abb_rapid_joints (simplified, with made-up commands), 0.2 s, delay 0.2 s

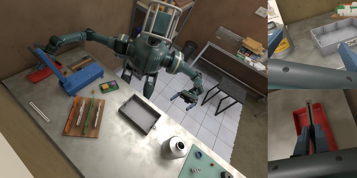R joints 118 115 -102 100 -110 57 15, 367 -688 869, 68 -35 -65, -47 -88 0, 12. L joints -36 54 48 139 -67 34 -59, 382 272 946, 75 -66 -6, -62 -66 -42, 110. Torso joints 208. Base. Camera 839 -64 1585, -59 3 -81, -21 96 19
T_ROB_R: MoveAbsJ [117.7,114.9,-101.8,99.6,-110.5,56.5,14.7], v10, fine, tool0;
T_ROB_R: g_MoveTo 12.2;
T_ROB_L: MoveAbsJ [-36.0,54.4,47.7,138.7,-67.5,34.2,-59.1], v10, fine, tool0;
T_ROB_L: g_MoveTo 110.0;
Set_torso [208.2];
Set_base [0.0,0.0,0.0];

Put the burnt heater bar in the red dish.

T_ROB_R: MoveAbsJ [117.4,115.9,-102.2,100.4,-110.7,55.8,14.7], v20, fine, tool0;
T_ROB_R: g_MoveTo 8.9;
Set_base [-0.1,0.1,0.0];
